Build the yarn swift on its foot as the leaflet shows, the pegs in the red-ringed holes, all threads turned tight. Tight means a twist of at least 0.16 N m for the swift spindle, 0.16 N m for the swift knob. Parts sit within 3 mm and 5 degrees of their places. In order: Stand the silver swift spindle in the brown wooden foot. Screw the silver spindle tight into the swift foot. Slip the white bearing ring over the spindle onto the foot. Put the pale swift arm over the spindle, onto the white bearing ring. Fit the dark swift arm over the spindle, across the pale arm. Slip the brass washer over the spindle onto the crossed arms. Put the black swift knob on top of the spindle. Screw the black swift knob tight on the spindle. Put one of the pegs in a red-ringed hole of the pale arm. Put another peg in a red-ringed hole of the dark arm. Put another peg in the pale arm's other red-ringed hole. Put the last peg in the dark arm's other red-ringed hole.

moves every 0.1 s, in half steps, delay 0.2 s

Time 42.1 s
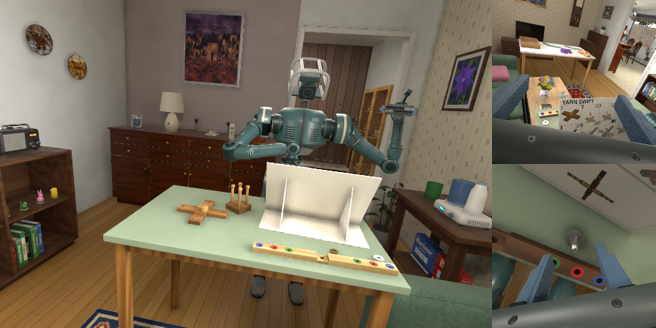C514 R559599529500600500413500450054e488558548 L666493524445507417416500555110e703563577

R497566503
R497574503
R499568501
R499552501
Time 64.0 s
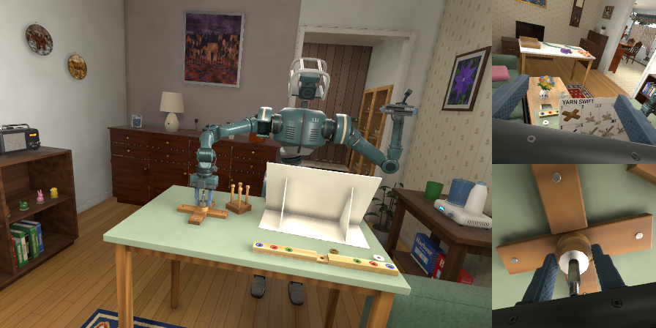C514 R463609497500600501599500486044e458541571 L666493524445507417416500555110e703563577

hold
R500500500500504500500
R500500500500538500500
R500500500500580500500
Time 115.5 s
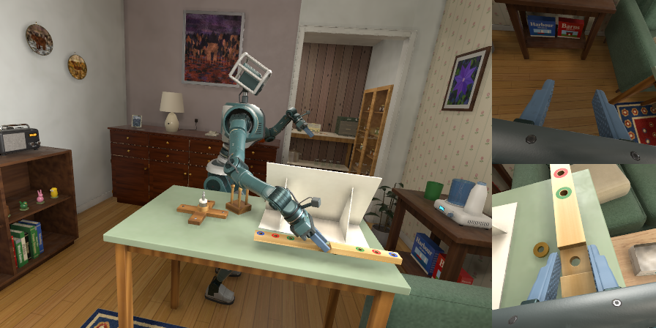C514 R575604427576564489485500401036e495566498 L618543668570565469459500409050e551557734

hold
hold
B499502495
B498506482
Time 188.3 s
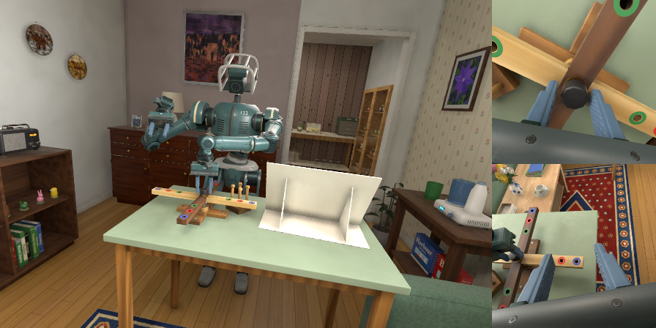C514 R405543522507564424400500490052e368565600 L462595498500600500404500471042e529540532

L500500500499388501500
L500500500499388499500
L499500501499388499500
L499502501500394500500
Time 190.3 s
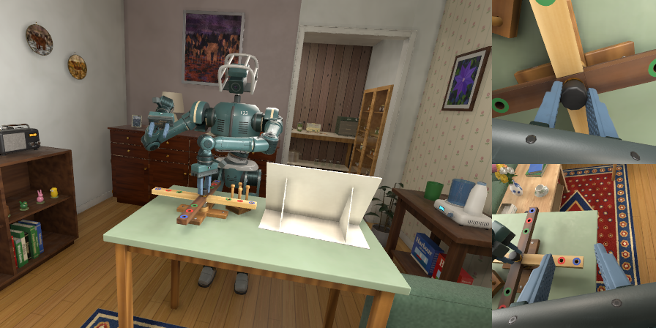C514 R405543522507564424400500490052e368565600 L462595498500600500430500428031e529541532

L501498501503614500500
L501498501501612499500
L501498501501612499500
L501498501501614499500
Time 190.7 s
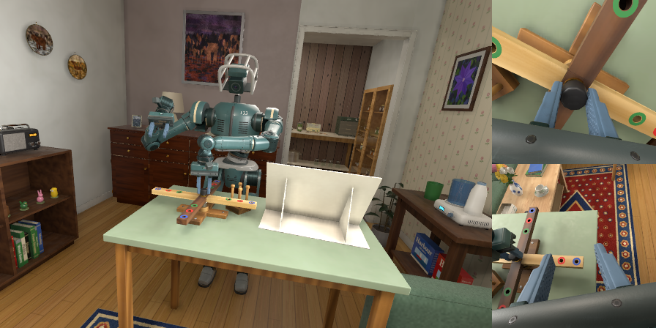C514 R405543522507564424400500490052e368565600 L461595498500600500401500511031e530539531

L501498501501614499500
L501498501501612499500
L501498501501612499500
L501498501501614499500
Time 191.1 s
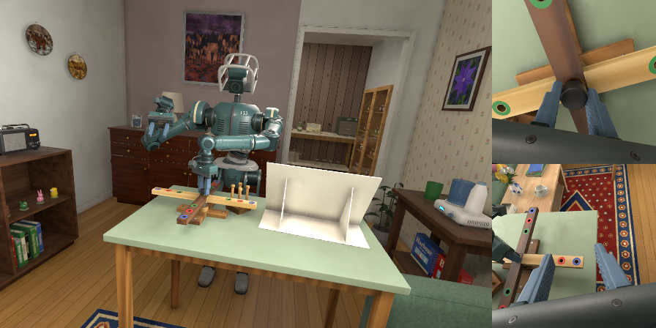C514 R405543521507564424400500490052e368565600 L461595498499600500439500579031e530537531

L501498501501614499500
L501498501500612497500
L500498500500612497500
L501498499501614499500
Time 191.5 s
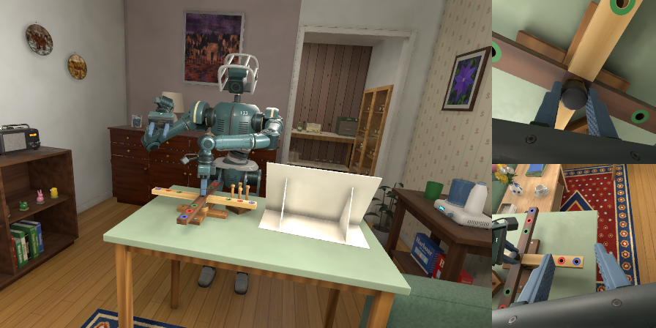C514 R405543522507564424400500490052e368565600 L461595498500600500515500599031e530536531

L501498499500614500500
L501498499500612500500
L501498499500612500500
L500498500500614500500
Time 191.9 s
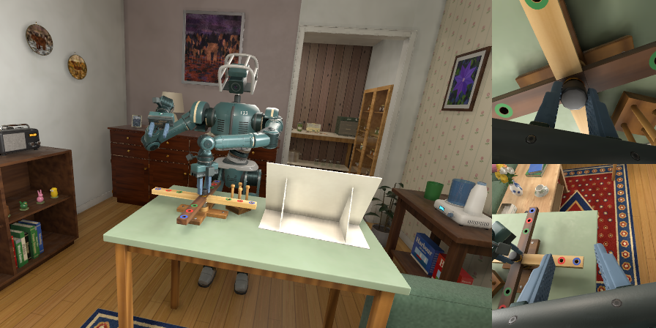C514 R405543522507564424400500490052e368565600 L461595498500600500582500557031e530535531

L500498500500614500500
L500498500501612499500
L501498499500612500500
L501498499500614500500
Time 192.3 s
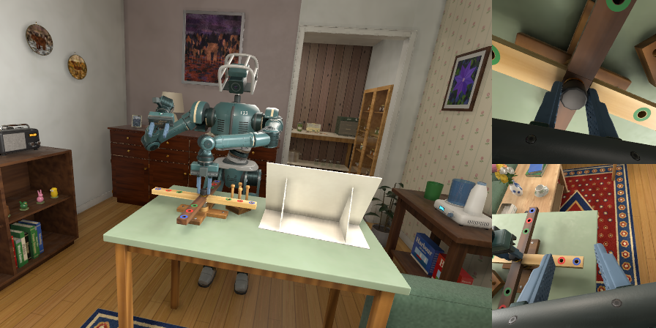C514 R405543522507564424400500490052e368565600 L462596498500600500600500490031e530534531

L500498500499606499500
L500498500499568499500
L500498500500528500500
hold
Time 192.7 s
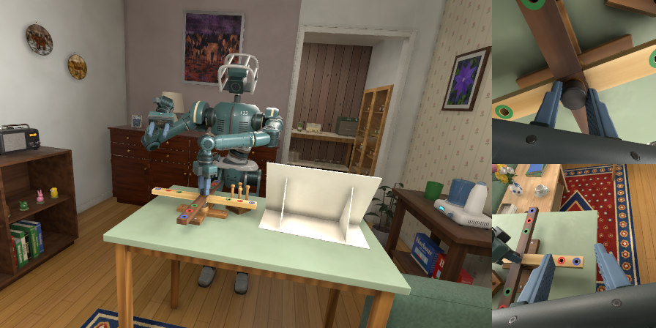C514 R405543522507564424400500490052e368565600 L462596498500600500566500424031e530533530

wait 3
L500496500
hold
hold
L500494500500500500511
hold
L500496500
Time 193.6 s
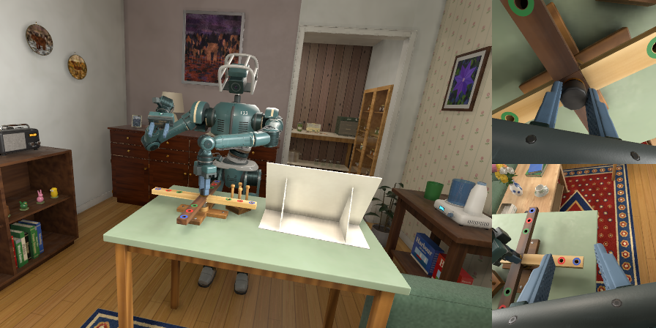C514 R405543521507564424400500490052e368565600 L462596498500600500561500421031e530533530

hold
L500502500500476500500
L500502500500432500500
L500502500500400500500
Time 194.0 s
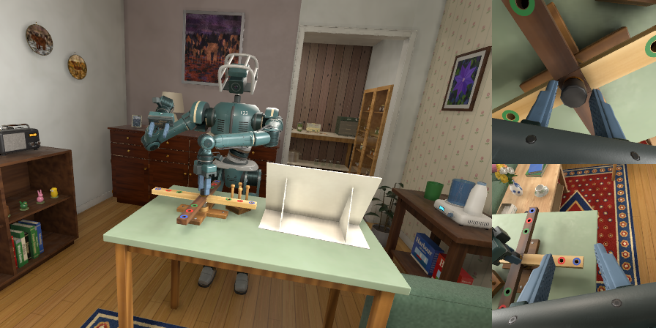C514 R405543522507564424400500490052e368565600 L462595498500600500566500425042e530533530

L500500500500388500500e497508500
L500500500500388500500
L500500500500388500500
L500500500499386499500
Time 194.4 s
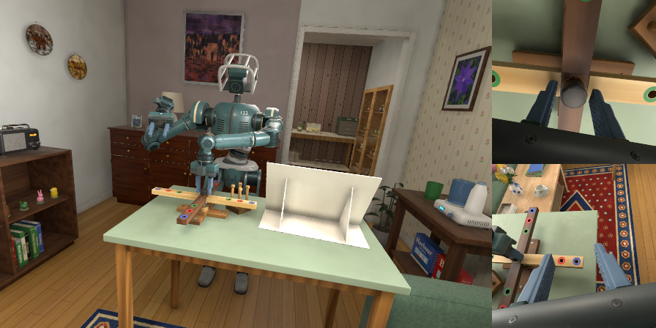C514 R405543522507564424400500490052e368565600 L461595498500600500598500480042e530534531

L500500500500386500500
L500500500500388500500
L500500500500388500500
L499500501500388500500
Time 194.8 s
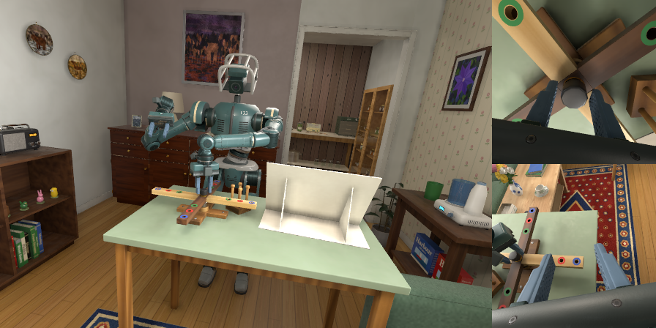C514 R405543522507564424400500490052e368565600 L461595498500600500582500557042e530535531

L500500500499386501500e500512500
L501500499499386499500
L501500501499386499500
L500500500500388500500
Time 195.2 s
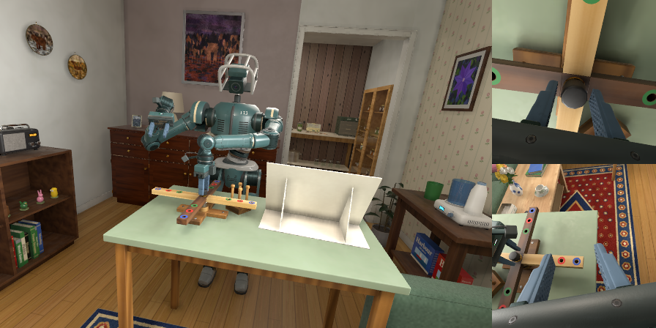C514 R405543522507564424400500490052e368565600 L462595498500600500505500600042e530537531

L500500500499388501500
L500502500500388500500
L499502501499388499500
L500500500499386499500
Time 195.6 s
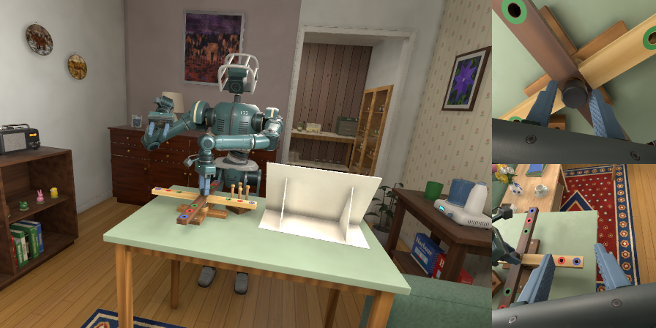C514 R405543522507564424400500490052e368565600 L462595498500600500432500573042e530538531

L500498500499386501500
L500500500499386501500
L500500500500388500500
L501500501500388500500
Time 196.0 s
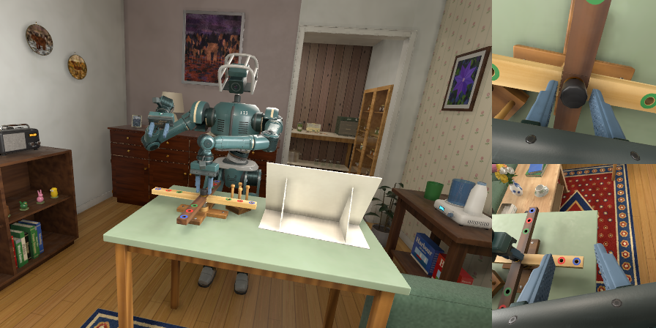C514 R405543522507564424400500490052e368565600 L461595498500600500401500511042e530539531

L501500501500388500500e497516503
L500502500500386500500
L499502501500386500500
L500500500499388499500
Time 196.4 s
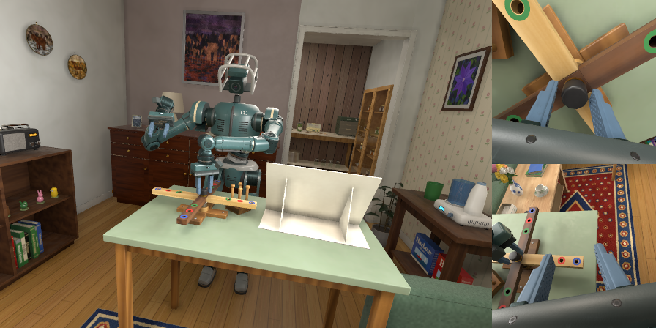C514 R405543522507564424400500490052e368565600 L462595498500600500430500428042e529542532

L500500500499388499500
L500500500500412500500
L499500501500454500500
L500500500
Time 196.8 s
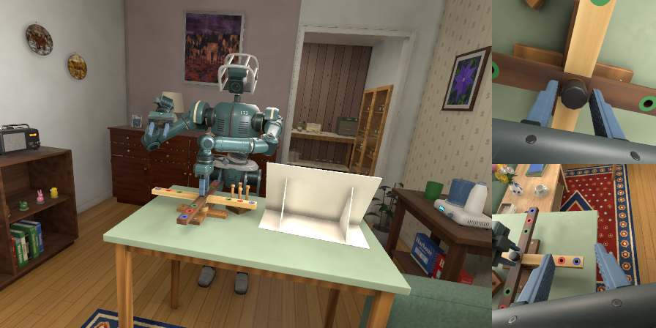C514 R405543522507564424400500490052e368565600 L462595498500600500498500400042e529544533

hold
hold
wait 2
L500502500
hold
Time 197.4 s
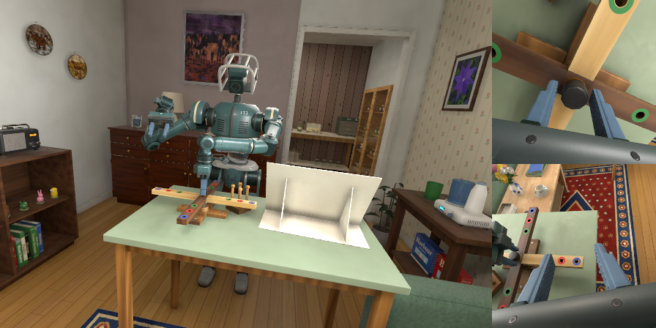C514 R405543522507564424400500490052e368565600 L462595498500600500503500400042e529544533

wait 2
L500500500500500500460
L500500500500500500460
L500500500500500500460
hold
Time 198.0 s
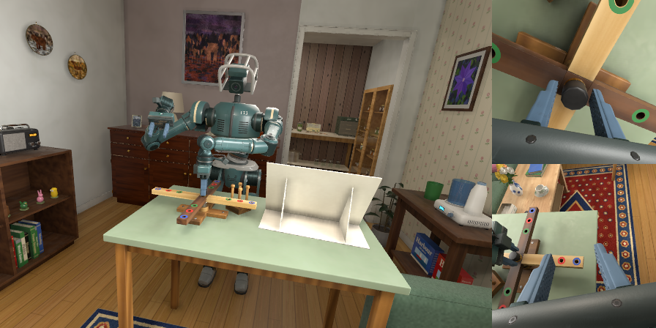C514 R405543522507564424400500490052e368565600 L462595498500600500503500400037e529544533

L500500500500506500500
L500500500501544501500
L500500500501586501500
L500500500500608500500
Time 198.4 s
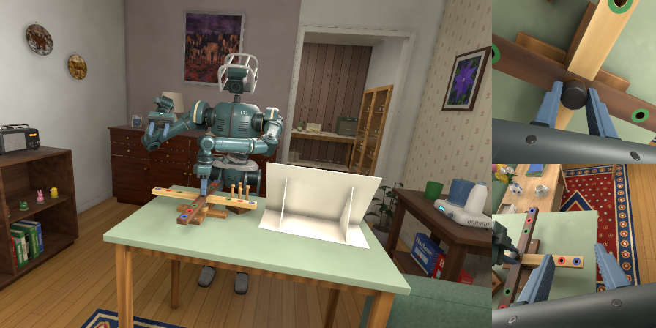C514 R405543522507564424400500490052e368565600 L462595498500600500499500400031e529543533

L500500500501612499500
L501500501501612499500
L501500501503612500500
L501500501501614499500
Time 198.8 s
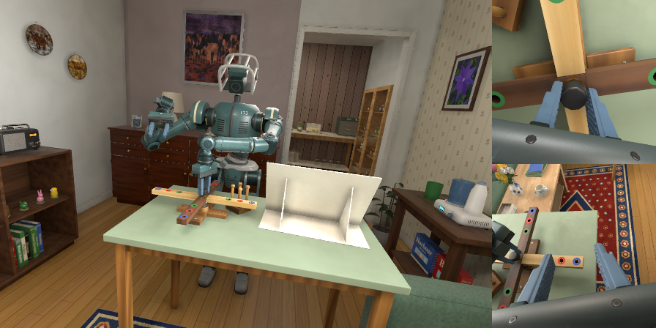C514 R405543522507564424400500490052e368565600 L462595498500600500430500428031e529541532

L501500501501614499500
L501500501501614499500
L501500501501612499500
L501498501501612499500
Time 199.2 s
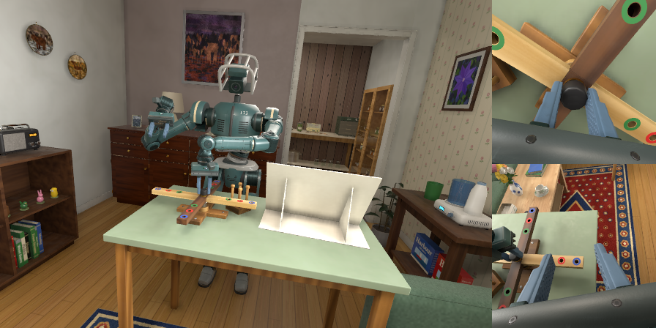C514 R405543522507564424400500490052e368565600 L461595498500600500400500491031e530540532

L501498501501612499500
L501498501501614499500
L501498501501614499500
L503498500500612497500
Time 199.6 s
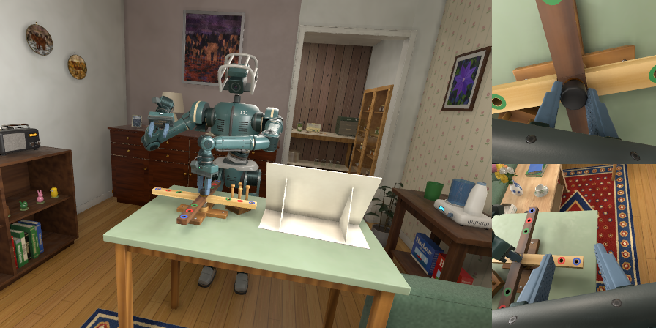C514 R405543522507564424400500490052e368565600 L461596498499600500431500573031e530538531

L503498500500612497500
L503498500501612499500
L503498500501614499500
L503498500499614499500
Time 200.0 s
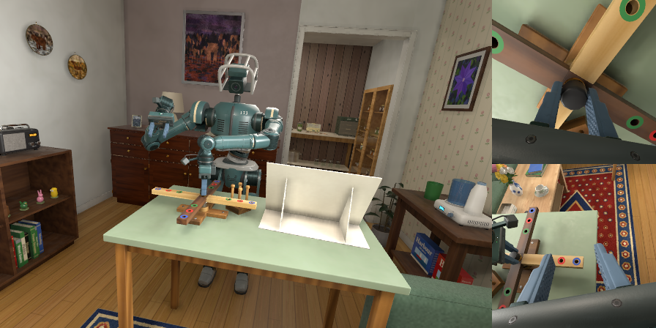C514 R405543522507564424400500490052e368565600 L461596498500600500505500600031e530536531

L501498499499612499500
L501498499501612499500
L501498499500612500500
L501498499500612500500
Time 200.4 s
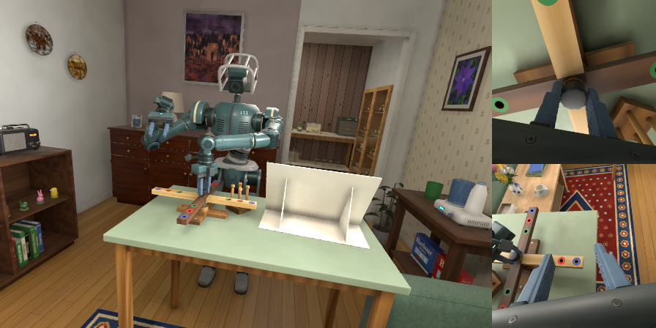C514 R405543522507564424400500490052e368565600 L461596498500600500575500566031e530535531

L501498499499614499500
L501498499499614499500
L501498499500612500500
L501498499501612499500
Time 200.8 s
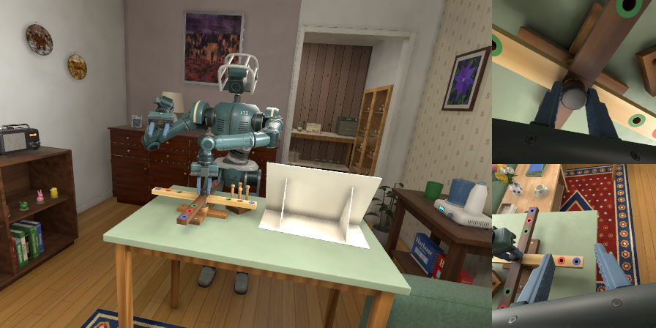C514 R405543522507564424400500490052e368565600 L462596499500600500600500490031e530534531

L501498499500606500500
L501498499499568499500
L501498499499528499500
hold
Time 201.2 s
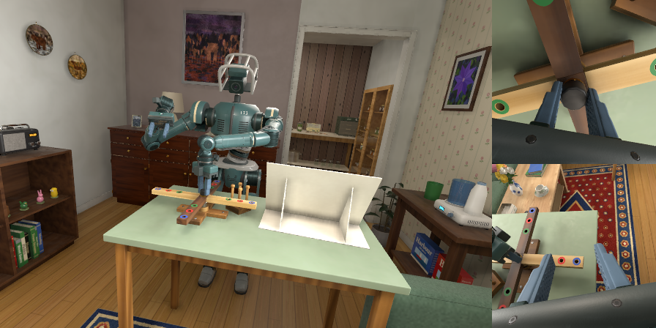C514 R405543522507564424400500490052e368565600 L462596498500600500566501425031e530533530

hold
L501498499500498500511
hold
L500498500
